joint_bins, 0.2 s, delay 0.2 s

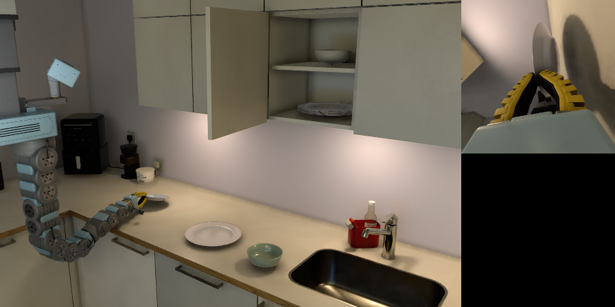R joints -10 0 0 27 6 -6 -95, 731 116 980, 98 20 5, 5 1 -100, 4. Torso joints 270. Base. Camera -685 -1608 1789, 75 60 -26, 62 -78 -1

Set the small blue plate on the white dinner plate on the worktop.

139 126 130 131 129 126 133 1 128 128 128 128
